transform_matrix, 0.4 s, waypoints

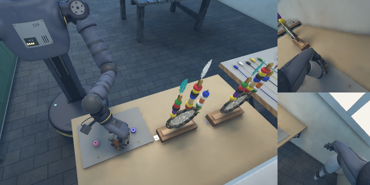R 540 -220 1035, 0 0 -100, 100 0 0, 96, tips 15 -12 123, 21 106 124, 4 106 125, -13 107 122, -28 104 102. L 688 198 748, 29 -19 -94, -55 -84 0, 3, tips 15 -32 124, 16 -57 126, 6 -43 74, -10 -40 66, -22 -39 60. Base. Camera 907 179 1362, -57 27 -77, 41 91 2
right matrix: 0.000 1.000 0.000 0.540 1.000 0.000 0.000 -0.220 0.000 0.000 -1.000 1.035; gripper: 0.096; thumb: 0.015 -0.012 0.123; index: 0.021 0.106 0.124; middle: 0.004 0.106 0.125; ring: -0.013 0.107 0.122; little: -0.028 0.104 0.102
left matrix: 0.788 -0.545 0.285 0.688 -0.513 -0.838 -0.185 0.198 0.340 0.000 -0.940 0.748; gripper: 0.003; thumb: 0.015 -0.032 0.124; index: 0.016 -0.057 0.126; middle: 0.006 -0.043 0.074; ring: -0.010 -0.040 0.066; little: -0.022 -0.039 0.060
base: 0.000 0.000 0.000

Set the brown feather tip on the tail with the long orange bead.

left matrix: 0.788 -0.546 0.286 0.687 -0.513 -0.838 -0.186 0.199 0.341 0.000 -0.940 0.765; gripper: 0.000; thumb: 0.017 -0.047 0.119; index: 0.019 -0.043 0.121; middle: 0.006 -0.043 0.069; ring: -0.010 -0.040 0.061; little: -0.020 -0.039 0.054
